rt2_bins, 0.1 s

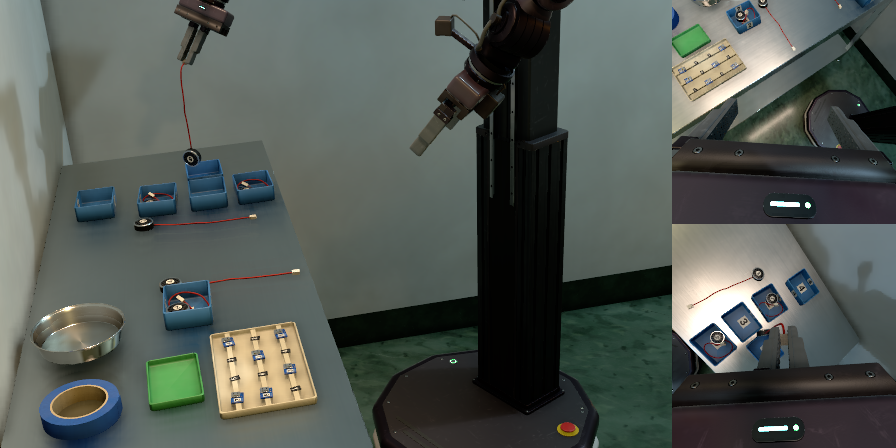R 411 -460 306, 56 -3 -83, 47 -81 35, 9. L 393 298 316, 26 -56 -79, -91 -42 1, 110. Base. Camera 1286 1303 792, -52 -75 -42, -80 59 -7

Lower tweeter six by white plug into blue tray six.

0 122 122 124 126 128 135 255 128 128 128 128 128 128 0 128 128 128
